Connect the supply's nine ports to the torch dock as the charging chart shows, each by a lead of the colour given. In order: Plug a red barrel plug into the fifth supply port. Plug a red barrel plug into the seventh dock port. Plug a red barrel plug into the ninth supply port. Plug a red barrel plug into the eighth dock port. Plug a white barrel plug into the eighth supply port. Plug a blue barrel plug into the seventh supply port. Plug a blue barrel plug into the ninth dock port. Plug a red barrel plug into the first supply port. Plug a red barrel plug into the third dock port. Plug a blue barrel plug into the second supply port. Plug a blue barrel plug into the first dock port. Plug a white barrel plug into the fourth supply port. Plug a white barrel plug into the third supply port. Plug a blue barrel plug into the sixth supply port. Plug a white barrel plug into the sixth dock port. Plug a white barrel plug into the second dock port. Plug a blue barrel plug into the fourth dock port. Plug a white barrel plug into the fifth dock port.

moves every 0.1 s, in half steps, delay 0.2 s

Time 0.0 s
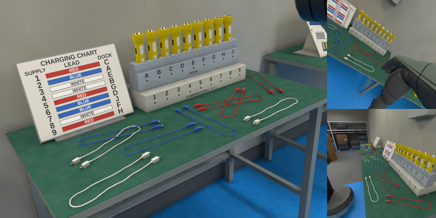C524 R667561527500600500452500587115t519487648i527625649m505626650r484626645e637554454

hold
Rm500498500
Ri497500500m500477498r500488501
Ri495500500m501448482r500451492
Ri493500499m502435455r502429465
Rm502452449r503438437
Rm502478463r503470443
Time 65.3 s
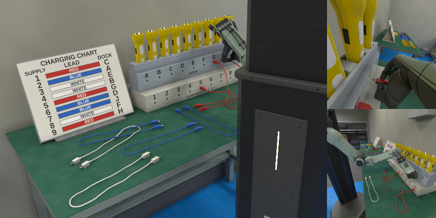C524 R576621660479591537587500549001t524540628i526567631m508554575r486552566e588593540

R496498506
R496498506
R496500506
R496498506
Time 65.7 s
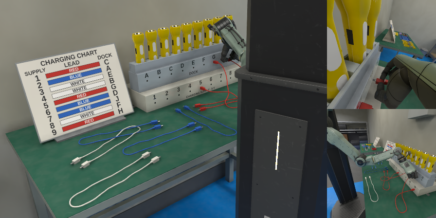C524 R576621660480592535586500550001t524540628i526567631m508554575r486552567e588592542

R496500506
R496500506
R496500506
Rt502509495i501491495r500499500
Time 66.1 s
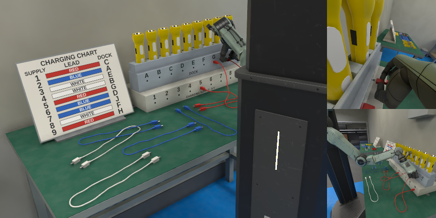C524 R575621662480592535586500550001t524540628i526567631m508554575r486552567e587590543

Rt502511494i501489494
Rt502514493i501487493
Rt503516492i503486492
Rt503518490i503484490
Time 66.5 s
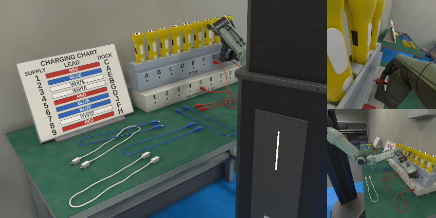C524 R574621662480592535587500550002t523540628i525567631m508554575r486552567e587590544

Rt504519490i504483490
R495500504500502500500t503520489i504482489
R489498510502506499500t503521489i503480488
R485498513503508501500
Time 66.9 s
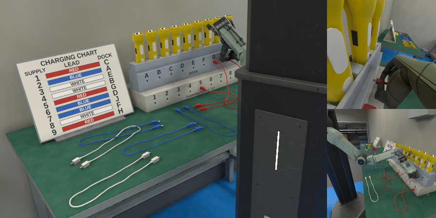C524 R575621662480592535587500550001t523541628i525567631m508554575r486552567e587590544

R485498513
R485498513
R488500514
R488500514
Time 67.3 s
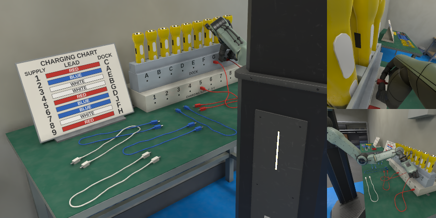C524 R573621664481591537589500546000t520542628i525568632m508554575r486552567e585588545

R489498512
R489498512
R488500514
R490500509
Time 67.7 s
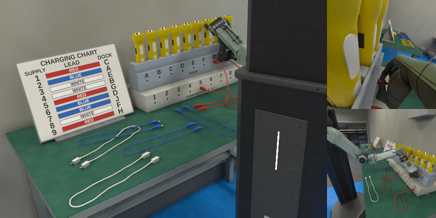C524 R573621665481591536589500546000t520542628i525568632m508554575r486552567e585587546

R496500501t505519490i504479486
R499500498
R499500498
hold
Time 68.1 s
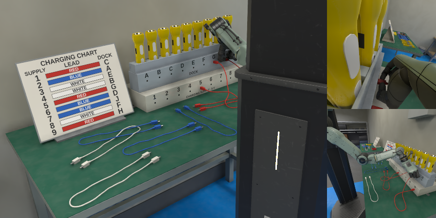C524 R572621665481591537589500546000t520542628i525568632m508554575r486552567e585588546

hold
Rt502510496i502488494
R500500500t499500500i500499500
Rt500499500i500501500
hold
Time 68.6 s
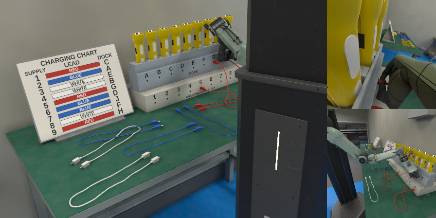C524 R572621665481591537589500546001t519542628i524568632m508554575r486552567e585588546

Rt501499500i500501500
R501500497t500501500i500499500
R509488482t501497500i500503500
R520476464500498500500t501493501i499509499m500499504r500499504
R525472448500488500500t502491500i499512497m500498508r500499506
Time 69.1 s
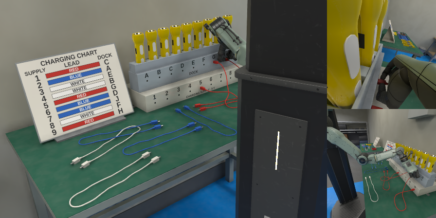C524 R572621664481591537589500547003t519540628i524570632m508554575r486552567e585588546

R526474437500478500500t502495500i499508498m500498509r500499507
R526476431500474500500t502499500i500502499m500499509r500499507
R523482423498468501500t501502500m500500506r500499506
R520486418498460501500i500498500m500500504r500498505
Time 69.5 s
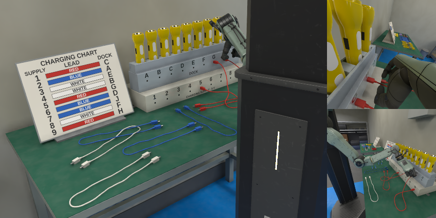C524 R576616656479591536585500552014t521533628i523579630m508553581r486550572e590596537

R518490408500454500500t500501500
R515496392500446500500
R512504382498440501500
R510508381499436503500
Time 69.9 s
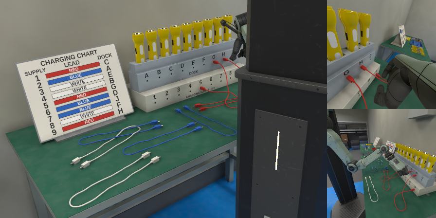C524 R581612638470591529569500573013t522534628i523579630m508552589r486549579e598606522

R506514382499434503500
R502520384498432501500m500501501
R499524387498432501500
R499528387497432503500
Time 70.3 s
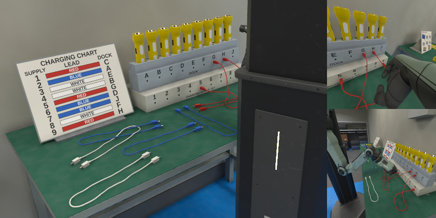C524 R583613612461591513530499595012t522534628i523579630m508552589r486548579e606613502

R497534387497430503500
R496542390498430501500
R495550394498432501500
R492560399496432501500
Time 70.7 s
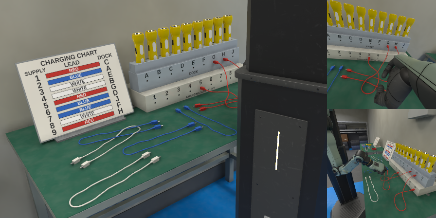C524 R582620582460591489473499596012t522534628i523579630m508553590r486548579e608615488

R494566416496438501500
R495568439496450501500
R498562463496468501500
R498550482498486501500
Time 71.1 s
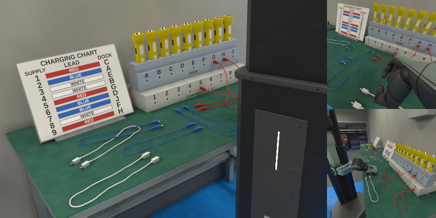C524 R581632560470591472430499572013t522534628i523579630m508553590r486548579e607616480

R499532492
hold
hold
R501500502
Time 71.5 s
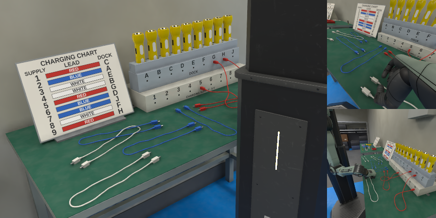C524 R581643554474591466421500561013t522534628i523579630m508553590r486548579e607616477

hold
R494500500499500498500
R484502497496500493500
R475510495493500492500
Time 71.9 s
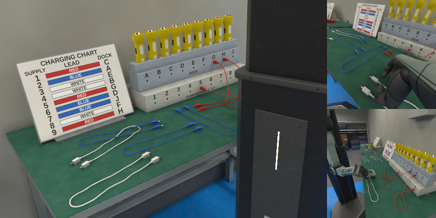C524 R581644554474591466421500561013t522534628i523579630m508553590r486548579e607616477

R469518495496500495500
R473524496
R487526498500500500500
R494520502501500504500t500501500
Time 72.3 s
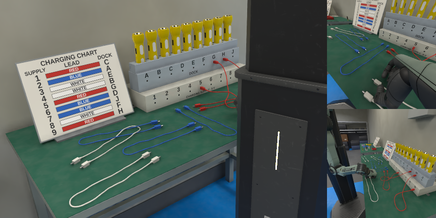C524 R576647553479590463421506561013t522534628i523579630m508553590r486548579e607616477

R492510507507500508500t500503499i500497499m500500498r500501499
R492504509507500508500t500501500i500499500m499500500r500501500
R497506503504500505500t500503499i500497499m500500499r500500499
R498506501t501505499i501495499m500500496r500500496
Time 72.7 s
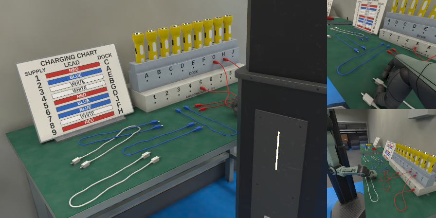C524 R573650554476591465420502560011t522536628i523578630m508553589r486548579e607616475

Rt501506498i501495498r500500496
R500500500t500498501i500502501m500500502r500500502
Rt500497502i500501502
Rt500500502i500498502
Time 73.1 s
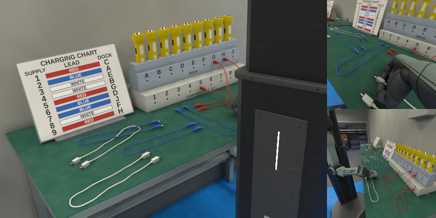C524 R573651555474591466420500561004t523540627i524573628m508553585r486549576e607615475

Rt500503501
Rt499504500i500495500
Rt499504500i500495500
Rt500499500i500499500
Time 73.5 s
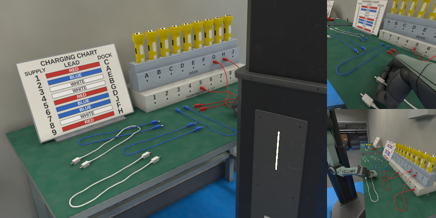C524 R573651555474591466420500561004t523540629i524572631m508553590r486549580e607615475

Rt500506497i501494496m500500498r500500498
Rt502514493i503487492m500499496r500500496
Rt502515492i503486492
Rt502511496i502490495m500500496r500500496
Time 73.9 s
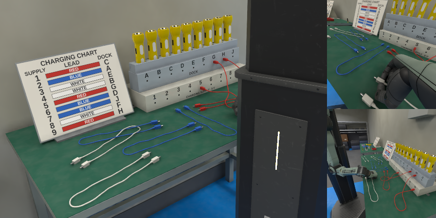C524 R573651555474591466420500561001t522541628i524570630m508553589r486549579e607616475

R500500500t501508497i501492496m500500496r500500497
Rm500500496r500500497
Rm500500496r500501497
hold
